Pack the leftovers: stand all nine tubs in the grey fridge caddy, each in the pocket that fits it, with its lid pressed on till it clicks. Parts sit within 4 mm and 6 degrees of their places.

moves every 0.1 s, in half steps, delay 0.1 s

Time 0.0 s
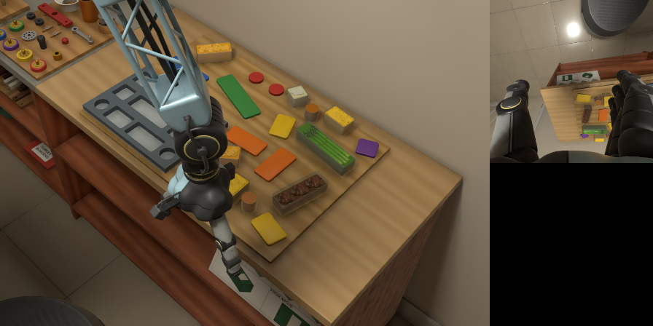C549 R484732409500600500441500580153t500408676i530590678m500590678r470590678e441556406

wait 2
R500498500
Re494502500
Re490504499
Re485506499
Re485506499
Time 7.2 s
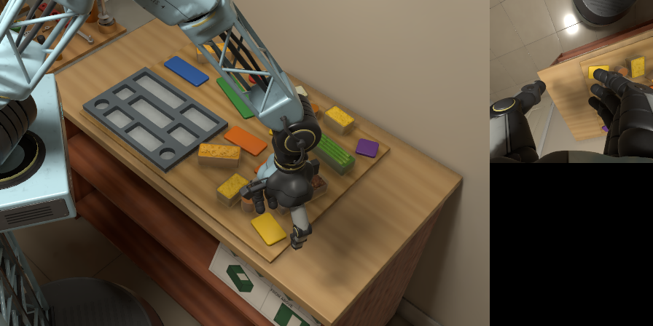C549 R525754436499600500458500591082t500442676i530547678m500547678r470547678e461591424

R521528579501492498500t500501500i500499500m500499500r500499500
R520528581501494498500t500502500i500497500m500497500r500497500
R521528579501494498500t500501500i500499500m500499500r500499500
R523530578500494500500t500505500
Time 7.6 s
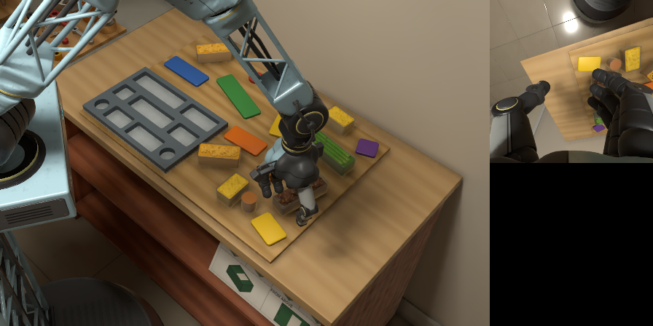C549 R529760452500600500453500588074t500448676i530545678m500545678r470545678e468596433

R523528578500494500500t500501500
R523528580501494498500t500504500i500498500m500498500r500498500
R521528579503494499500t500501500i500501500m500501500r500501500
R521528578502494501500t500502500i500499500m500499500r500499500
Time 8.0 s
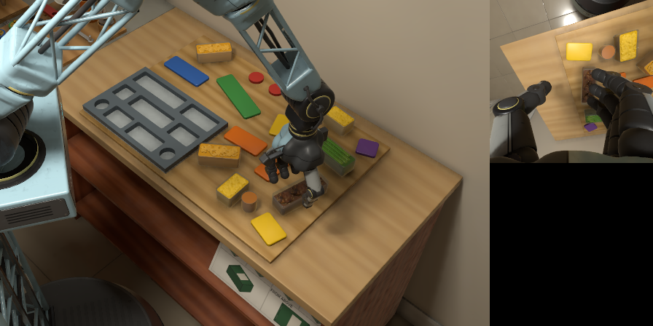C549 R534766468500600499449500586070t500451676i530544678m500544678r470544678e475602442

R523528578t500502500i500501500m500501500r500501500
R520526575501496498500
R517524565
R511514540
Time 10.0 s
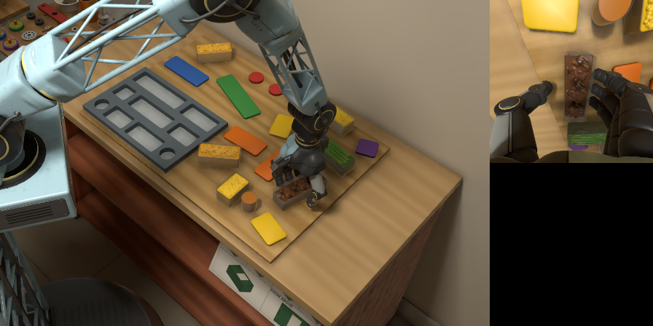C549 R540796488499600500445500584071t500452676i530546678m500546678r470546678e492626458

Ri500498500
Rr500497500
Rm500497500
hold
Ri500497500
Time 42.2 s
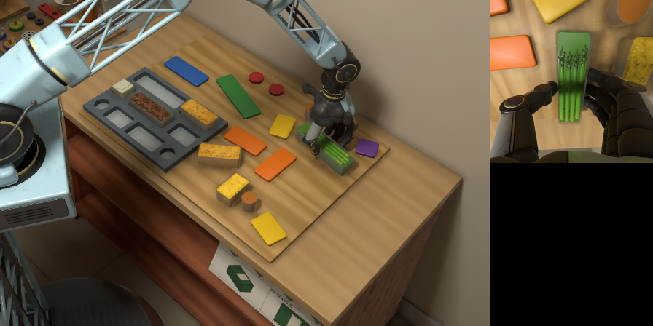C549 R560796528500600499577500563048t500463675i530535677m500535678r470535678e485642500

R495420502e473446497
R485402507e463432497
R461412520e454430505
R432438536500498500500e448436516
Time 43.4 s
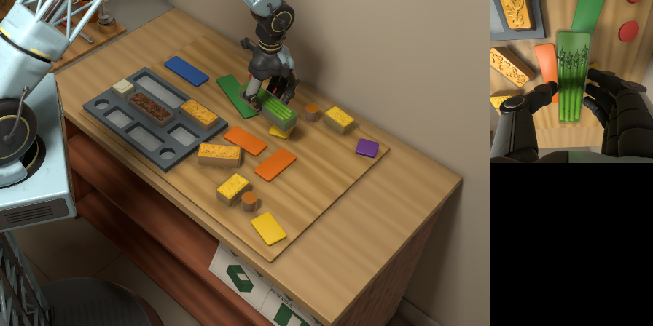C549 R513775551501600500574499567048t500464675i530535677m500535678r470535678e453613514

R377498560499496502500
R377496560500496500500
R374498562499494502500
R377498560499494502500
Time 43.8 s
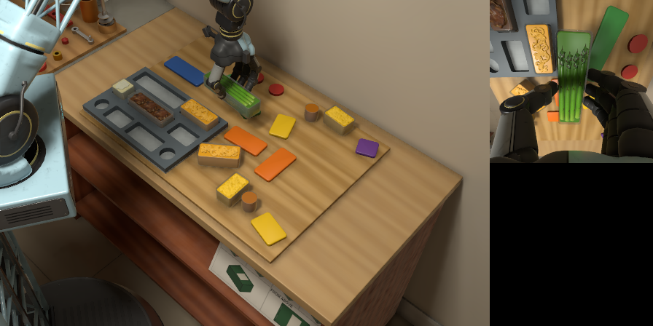C549 R492775562500600500573500569048t500464675i530535677m500535678r470535678e442610519

R377498560e419492537
R377496560500496500500
R375498560500496500500
R379498559502496501500
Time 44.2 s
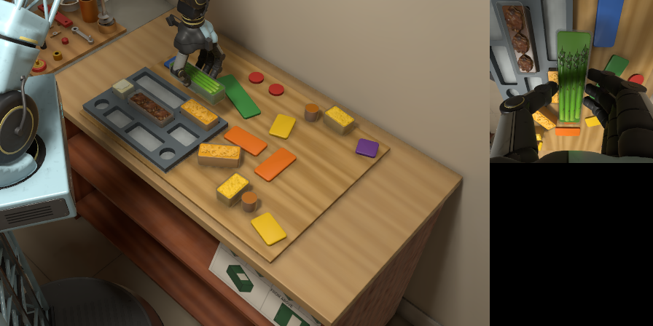C549 R463775576500600499570500571048t500464675i530535677m500535678r470535678e422609528

R390510554
R407530546499498502500
R436552531499498502500
R466564518
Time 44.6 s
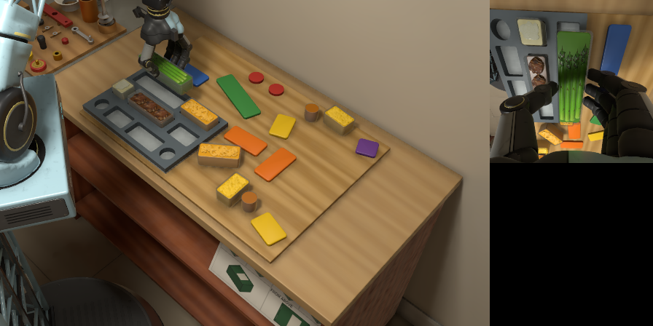C549 R444778585500600499569500572048t500464675i530535677m500535678r470535678e413610533

R488554504
R498528499
hold
hold
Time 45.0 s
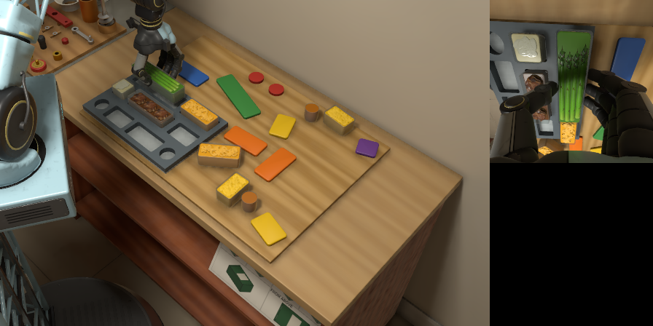C549 R440789588499600499569501573048t500464675i530535677m500535678r470535678e413618539

hold
hold
R499502496
R501510492501500498500
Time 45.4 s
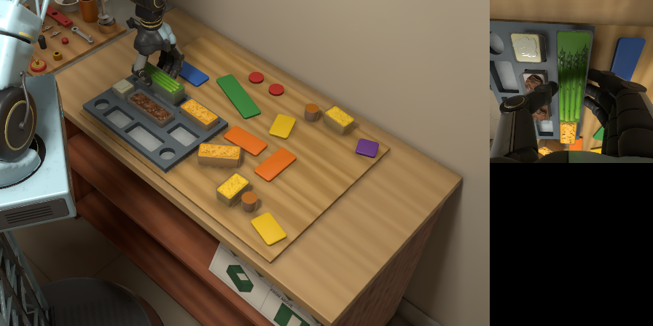C549 R440788588499600500569501573048t500464675i530535677m500535678r470535678e413618539

R501518492
R499524496
R501524498
R501520498
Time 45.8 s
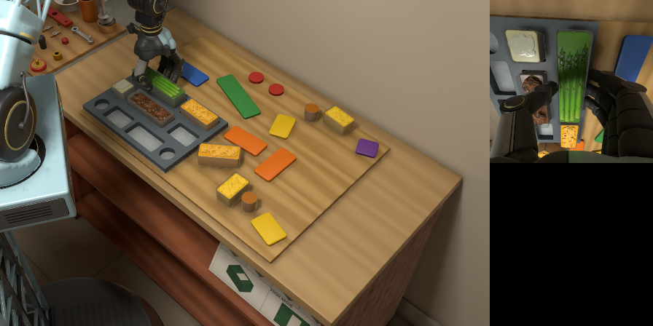C549 R440793586500600500569500573048t500464675i530535677m500535678r470535678e413620541

R500510500
hold
hold
hold
hold
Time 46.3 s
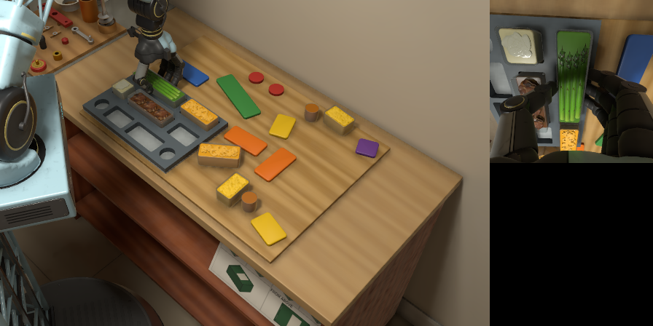C549 R440795586500600500569500573048t500464675i530535677m500535678r470535678e414622542

R501498498t500504500i500498500m500497500r500498500
Rt500499500i500499500m500499500r500499500
R501496498i500501500m500501500r500501500
R498494499
R498486499t500499500i500501500m500501500r500502500
R501476498i500502500m500501500
R512452496500498500500t500497500i500503500m500503500r500503500
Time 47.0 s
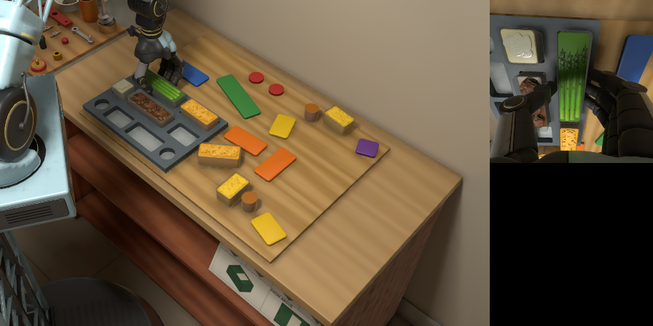C549 R440794586500600500569500573051t500462676i530536678m500536678r470536678e414621541

R525434494500496500500t500497500
R553438489500494500500t500497500m500503500
R579460481498492499500i500502500
R610482475497488501500r500501500
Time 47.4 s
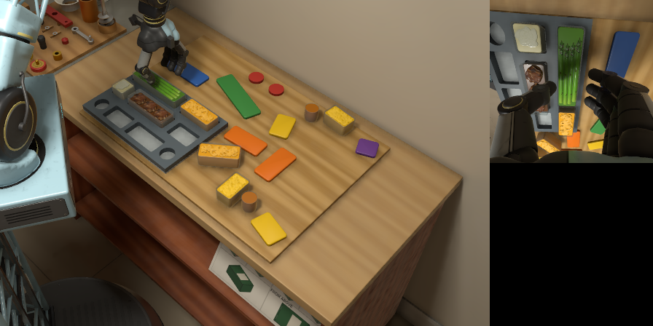C549 R447782585500600500566500575057t500459675i530539678m500539678r470539678e418613534

R626492472499486502500e581508475
R636498469500484500500
R636500469500482500500
R636500469500480500500
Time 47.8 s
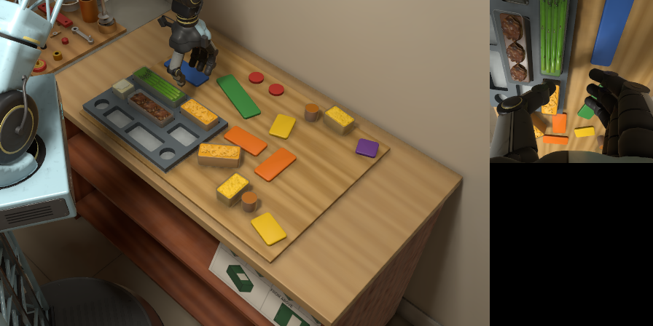C549 R469780580500600499559501580058t500459675i530540678m500539678r470540678e430614530

R638500470501478498500
R638500470501478498500
R635500471500478500500
R638500470500480500500
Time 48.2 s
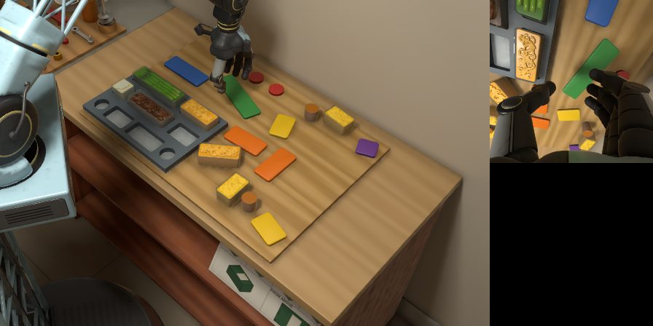C549 R500781574500600499545501589058t500459675i530540678m500539678r470540678e452621522

R637500468501480498500
R636498469503482499500
R636498469503482499500
R636502469500484500500
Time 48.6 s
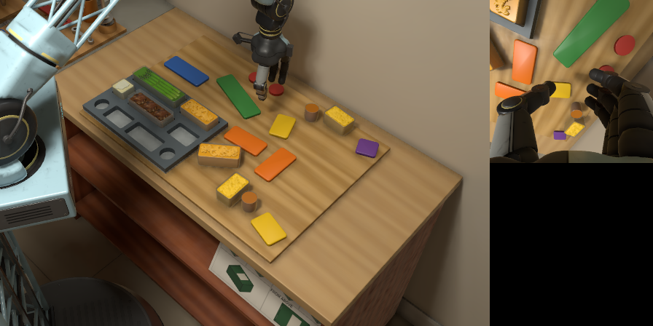C549 R524781568500600499533501594058t500459675i530540678m500539678r470540678e464627516

R629506471500486500500
R602522476501490498500e550562484
R572532483501494498500
R532528494
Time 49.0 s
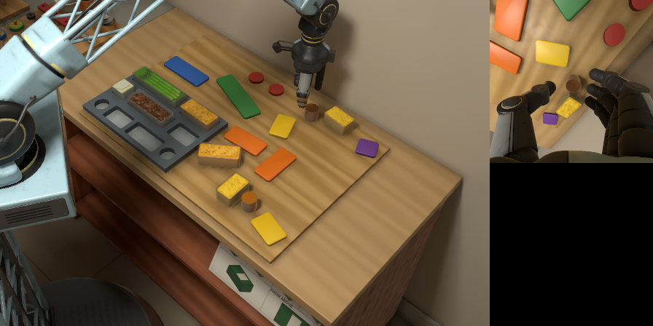C549 R549782563499600499524501597058t500459675i530540678m500539678r470540678e478639509

hold
hold
R498498499
hold
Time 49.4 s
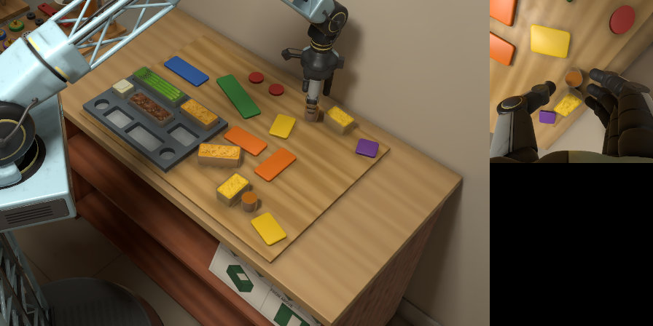C549 R553786562500600499523501597058t500459675i530540678m500539678r470540678e480644509

hold
hold
hold
hold
R499516504
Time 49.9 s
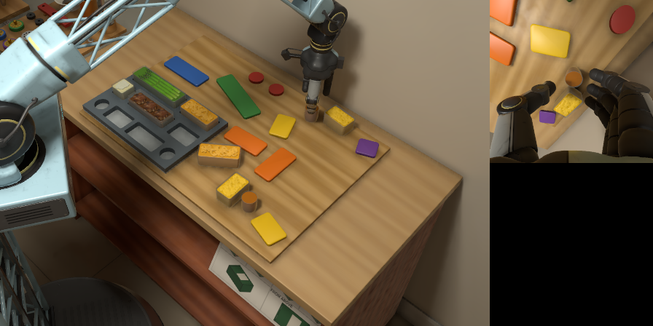C549 R553786562500600499523501597058t500459675i530540678m500539678r470540678e480644509

R498534506
R498544506
R499540502
R500530500
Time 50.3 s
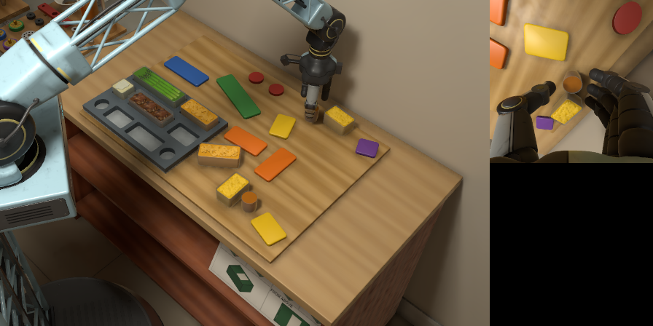C549 R553792563500600499523501597058t500459675i530540678m500539678r470540678e481648511

R498526499
R500514500
hold
hold
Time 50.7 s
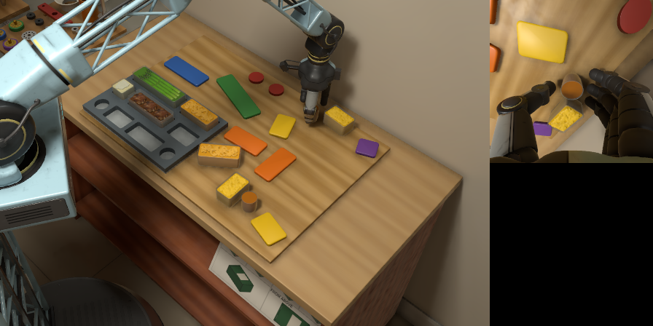C549 R553796563500600499523501597058t500459675i530540678m500539678r470540678e482652512

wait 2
Rt500503500i500497500m500497500r500497500
Rt500506500i500494500m500493500r500493500
Rt500510500i500490500m500490500r500490500
Rt500511500i500489500m500489500r500489500
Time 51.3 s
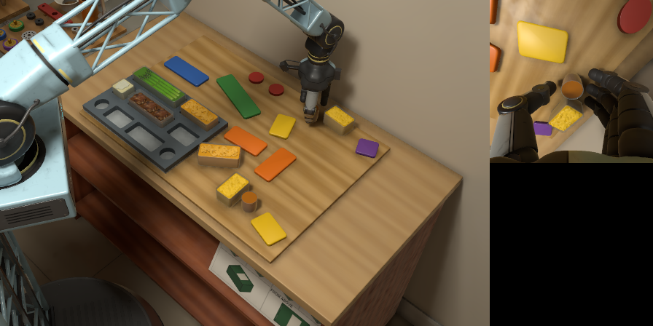C549 R553796563500600499523501597051t500462676i530536678m500535678r470536678e482652511

Rt500501500i500500501m500499500r500500501
Rt500503500i500499500m500498500r500498500
Rt500506498i500498499m500496499r500498499
Rt500510498i500494499m500493499r500494499
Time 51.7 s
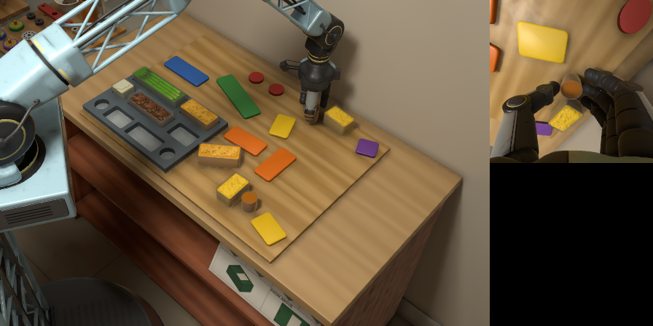C549 R553796563500600499523501597040t500467676i530531678m500530678r470530678e482652511

Rr500495499
R500498500t500508498m500493498
R500482500i500497500m500491498r500497500
R500454500m500490498
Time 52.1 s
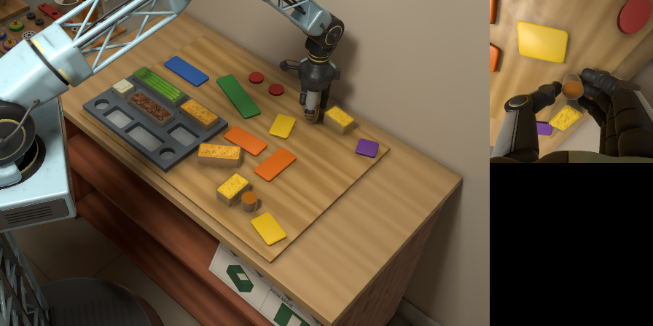C549 R553796563500600499523501597037t500471675i530525677m500531679r470525677e482651511

R494424500t500507499r500498500
R485404499m500489498
R459412502502502501500
R428438504502506501500t500508498i500499499m500488497r500498499
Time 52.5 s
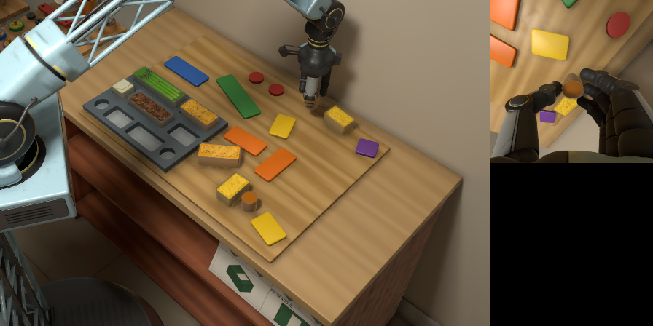C549 R550779563500600500523500597037t500471675i530524677m500531679r470523677e477637509

R396470506500508500500
R379488506497510501500
R370496507499510502500
R368500507499512502500
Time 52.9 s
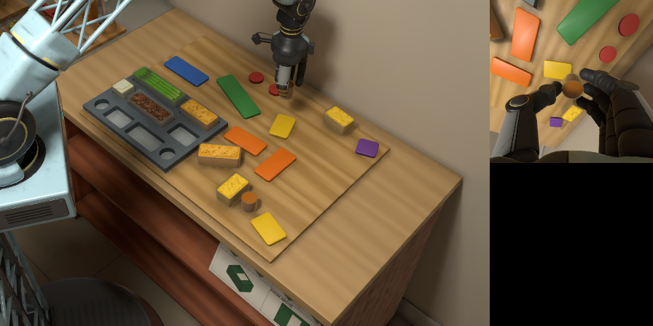C549 R527775564500600500530500596036t500472675i530523676m500531679r470522676e465623511

R366500506500512500500e427450527
R366500506499514502500e424454528
R368498508499514502500e426458525
R371500505499514502500
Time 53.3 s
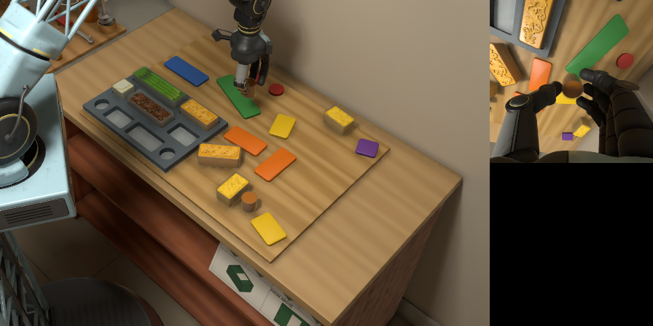C549 R503775565500600501538499593036t500472675i530523676m500531679r470521676e454615515

R368500507500514500500
R366500506500514500500
R368498507499516502500
R369500505499516502500
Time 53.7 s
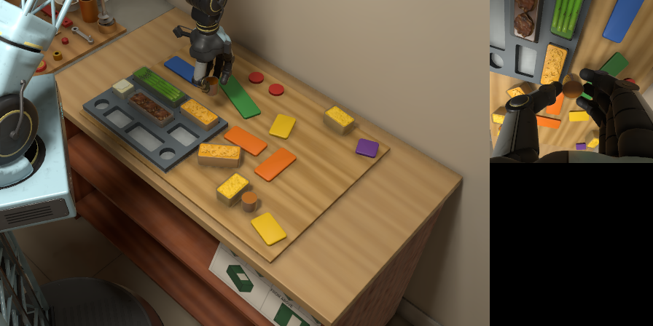C549 R473775567501600501548499588036t500472675i530523676m500531679r470521676e435607520

R368500507499516502500
R366500508499514502500
R368498507499514502500
R370498507500512500500
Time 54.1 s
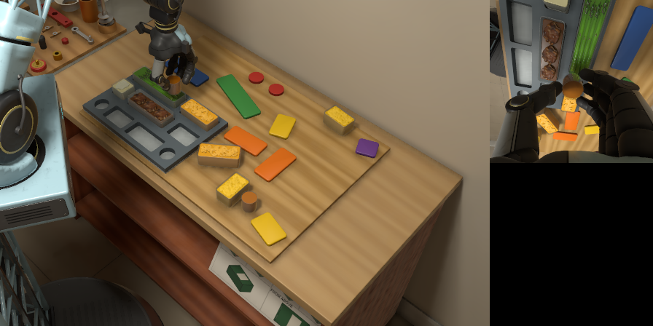C549 R450775568500600501556499583036t500472675i530523676m500531679r470521676e423603523

R368500507500512500500
R368500507500512500500
R369500505499512502500
R368500507499510502500
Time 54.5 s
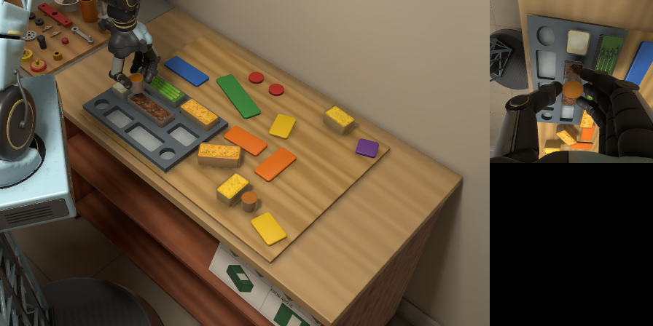C549 R421775569501600501564499577036t500472675i530523676m500531679r470521676e400600526

R380514504499508502500
R401534505500506500500
R434554502500506500500
R465564503
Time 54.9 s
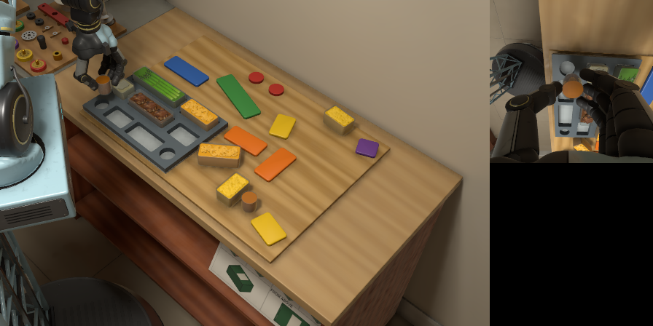C549 R400781570501600500568499573036t500472675i530523676m500531679r470521676e386604531

R487552500
R498526499
R500504500
R501498498
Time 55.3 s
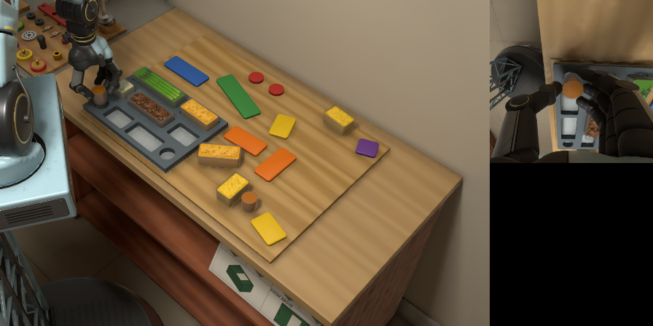C549 R398788570501600500568499573036t500472675i530523676m500531679r470521676e387609536

hold
hold
Ri500499500m500487496
hold
hold
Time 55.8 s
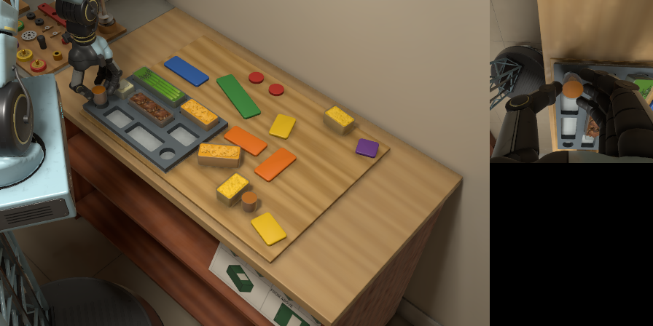C549 R399788570501600501568499573036t500472675i530523676m500531679r470521676e387609536

R502506494501500498500
R501514490501500496500
R501524492501500496500
R501526498
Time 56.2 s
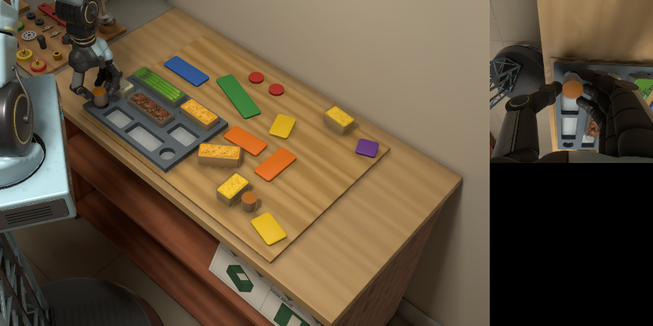C549 R399790569502600501568498573036t500472675i530522676m500531679r470521676e386611537

R501526498
R501522498
R500512500
hold
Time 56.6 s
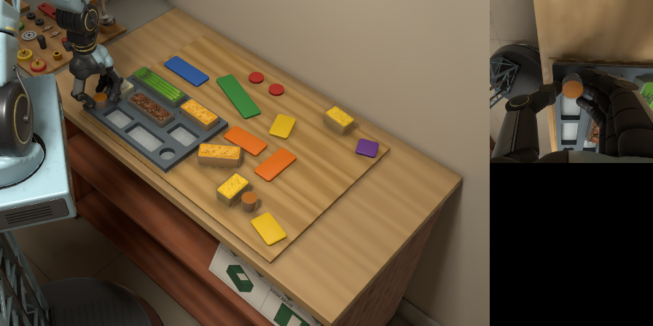C549 R399795569503600501568497573036t500472675i530522676m500531679r470521676e387614540

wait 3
Rt500504499m500493498
R500498500t500499500m500499500
Ri500501500m500501500r500501500
R500496500t500499500
R501488498t500499500i500502500m500501500r500502500
R503476499t500499500i500502500r500502500
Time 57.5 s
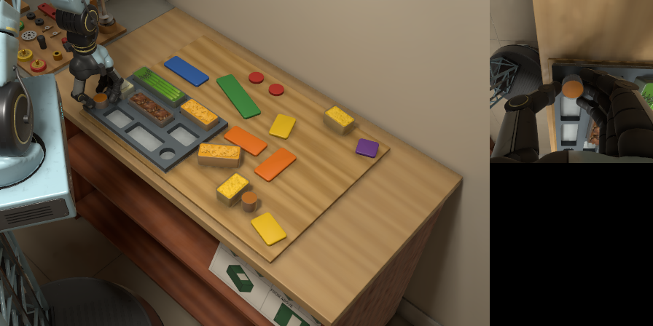C549 R399795569503600501568497573040t500470676i530523676m500533679r470522676e387613539

R509450493500504500500t500495499i500506500m500505499r500506500
R518430485500512500500t500491500i500511501m500507499r500512501
R540434465500522500500i500512501r500512501
R563456448500532500500i500509501m500502500r500509501
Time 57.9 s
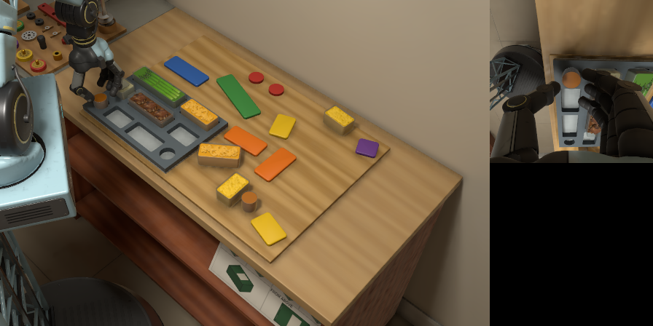C549 R401786568503600501571497571047t500466675i530528676m500537678r470528677e386606534

R587482429499546502500i500505501m500499500r500505501
R598494420499558502500
R605500414499566502500
R605500414499572502500
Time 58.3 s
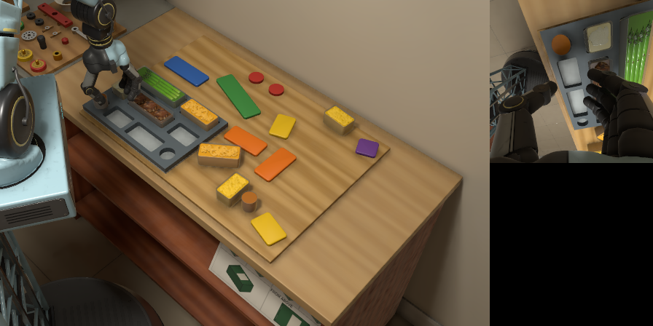C549 R416780555502600501589497546054t500461676i530537678m500538678r470537678e397600526

R605500412500578500500
R605500412498582499500
R605500412498584499500
R605500414500584500500e575500467
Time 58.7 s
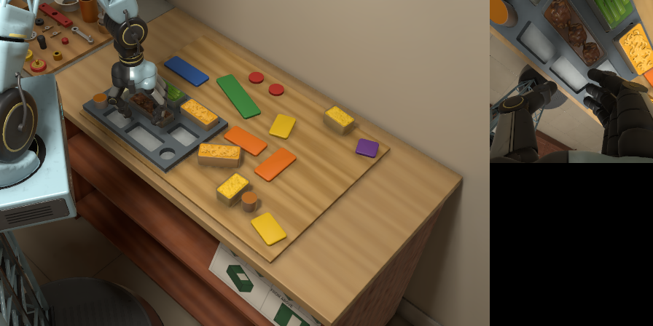C549 R439780535502600499599498487054t500461676i530537678m500538678r470537678e419598519

R607500413500586500500e576500465
R605498412500588500500e571504466
R605500414500586500500e565506466
R605500414500584500500e559510470
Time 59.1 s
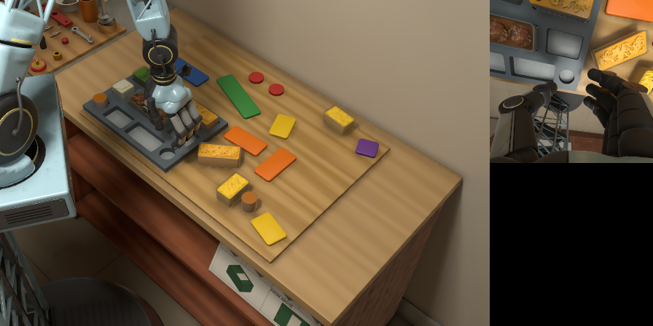C549 R461780518500600499574499432054t500461676i530537678m500538678r470537678e435599511

R605500412500582500500e553514476
R605500412501578498500e550516484
R603500413501572498500e549522488
R605500414499568497500e548526489
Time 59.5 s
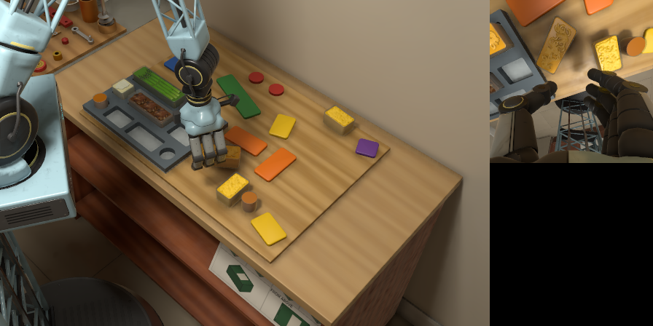C549 R479780502500600499532500405054t500461676i530537678m500538678r470537678e443601507

R603502413498562499500e552530491
R600506416500552500500e554534491
R578518434501538498500e555538490
R555530454501524498500e550536490
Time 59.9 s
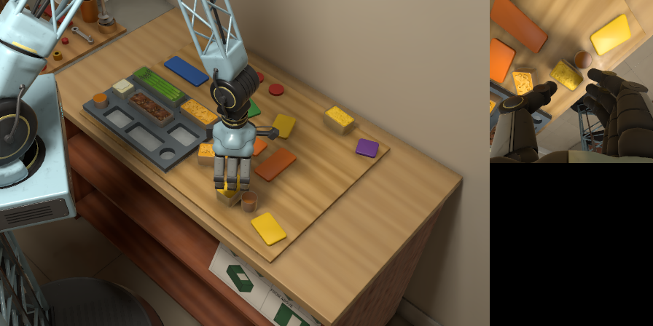C549 R500780485499600500488499401054t500461676i530537678m500538678r470537678e454607505

R527524478499512497500e532522492
hold
hold
hold
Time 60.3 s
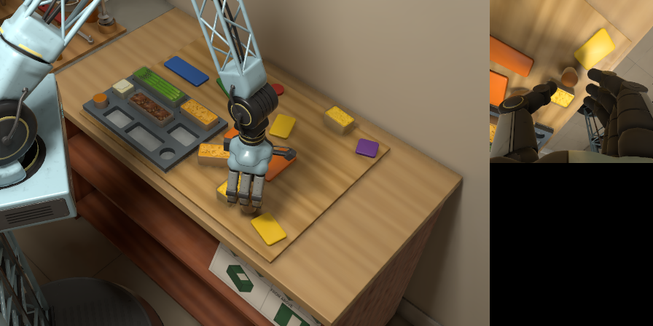C549 R507785479500600499477500403054t500461676i530537678m500538678r470537678e461612503

hold
R499518502i500499500m500499500
R499534504
R499544504
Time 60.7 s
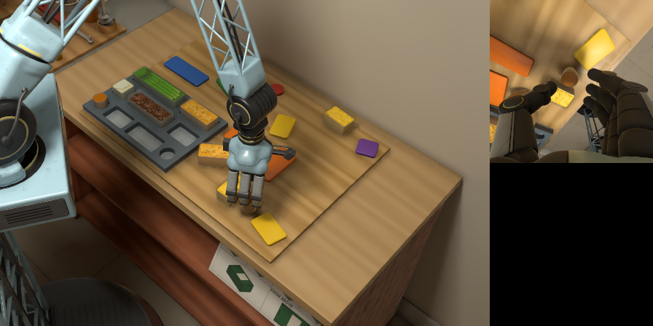C549 R507787479500600499477499403054t500461676i530537678m500538678r470537678e463614503

R500540500m500499500
R498532499
R499524497
R499514502
